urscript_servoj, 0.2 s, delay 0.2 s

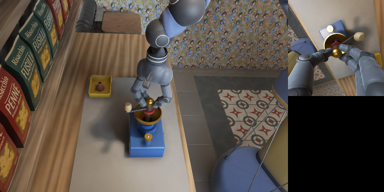R joints 140 17 -146 102 -45 38 -148, 790 -154 239, 0 0 -100, 70 -71 0, 16, tips 0 -20 176, 15 18 177, -15 19 177. Torso joints 592. Camera 1049 344 843, -29 -63 -72, -93 36 7
servoj([2.4396, 0.2955, -2.5517, 1.7796, -0.7770, 0.6707, -2.5786])
rq_move(229)
set_thumb([0.000, -0.020, 0.176])
set_index([0.015, 0.018, 0.177])
set_middle([-0.015, 0.019, 0.177])
set_torso([0.592])

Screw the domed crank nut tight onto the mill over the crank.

servoj([2.3491, 0.3870, -2.3689, 1.7520, -1.0058, 0.6112, -1.9539])
rq_move(253)
set_thumb([0.000, 0.000, 0.168])
set_index([0.015, 0.006, 0.173])
set_middle([-0.015, 0.005, 0.172])
set_torso([0.591])
